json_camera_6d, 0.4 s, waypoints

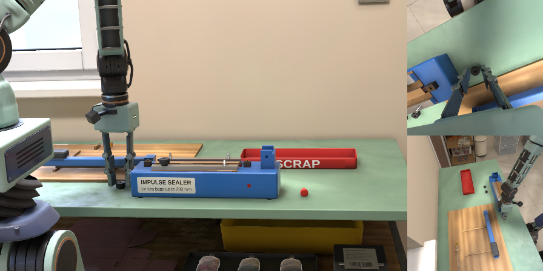R -203 102 1653, 4 97 23, -95 -4 31, 33. Base. Camera 504, -5 -97 -23
{"arm": {"position": [-0.203, 0.102, 1.653], "rotation": [-0.313, 0.231, -0.921, -0.949, -0.038, 0.313], "gripper": 0.033}, "base": [0.000, 0.000, 0.000]}

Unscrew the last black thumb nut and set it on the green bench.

{"arm": {"position": [-0.205, 0.043, 1.639], "rotation": [-0.721, 0.184, -0.668, -0.692, -0.141, 0.708], "gripper": 0.036}, "base": [0.000, 0.000, 0.000]}
